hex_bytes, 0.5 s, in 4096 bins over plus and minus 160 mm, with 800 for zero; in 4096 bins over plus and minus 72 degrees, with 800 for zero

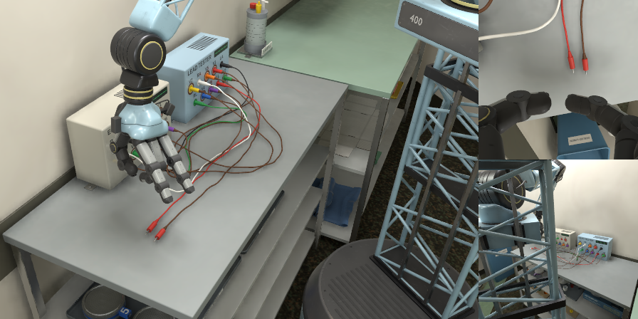R -196 662 865, -5 98 -18, 77 -8 -64, 16, tips 0 -21 158, 30 125 157, 0 19 160, -30 124 157. Base. Camera 790, 2 57 82, 100 -4 0

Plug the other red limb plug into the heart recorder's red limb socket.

8CC90AA787BA86A580E59800800800800800800800800800800800800800800800
